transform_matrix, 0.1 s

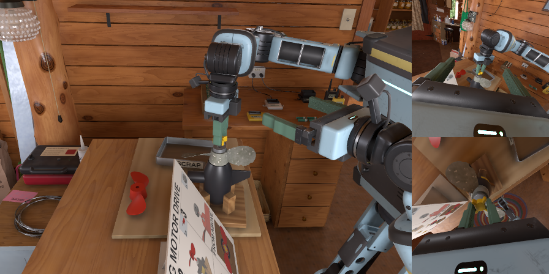R 481 -173 249, 0 0 -100, -59 -81 0, 27. L 418 63 429, 41 -91 -7, -91 -41 2, 110. Camera 679 519 658, -20 -85 -49, -98 21 3
right matrix: 0.809 -0.587 -0.002 0.481 -0.587 -0.809 -0.004 -0.173 0.001 0.005 -1.000 0.249; gripper: 0.027
left matrix: 0.046 -0.913 0.406 0.418 -0.054 -0.408 -0.912 0.063 0.998 0.020 -0.067 0.429; gripper: 0.110

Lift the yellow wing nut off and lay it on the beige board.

right matrix: 0.808 -0.589 -0.002 0.481 -0.589 -0.808 -0.004 -0.173 0.001 0.004 -1.000 0.251; gripper: 0.000
left matrix: 0.045 -0.913 0.406 0.418 -0.054 -0.408 -0.912 0.063 0.998 0.020 -0.068 0.428
